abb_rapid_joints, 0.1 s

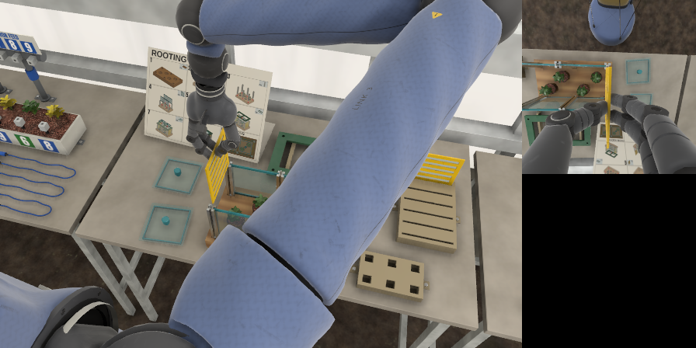R joints 107 27 -111 116 -69 9 89, 655 -42 329, -2 4 -100, 1 100 4, 0, tips 0 -11 176, 15 9 177, -15 10 178. Torso joints 914. Base. Camera 31 -343 1111, 59 17 -79, 27 -96 -1
MoveAbsJ [107.0,26.5,-111.2,115.9,-69.1,8.8,88.5], vmax, fine, tool0;
g_MoveTo 0.0;
Set_thumb [0.0,-11.1,175.8];
Set_index [15.2,8.6,177.4];
Set_middle [-15.2,9.6,177.5];
Set_torso [914.2];
Set_base [0.0,0.0,0.0];

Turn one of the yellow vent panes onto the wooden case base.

MoveAbsJ [105.8,27.2,-111.3,115.8,-68.1,7.7,87.9], vmax, fine, tool0;
Set_thumb [0.0,9.2,165.6];
Set_index [15.2,-11.1,167.7];
Set_middle [-15.2,-7.2,169.7];
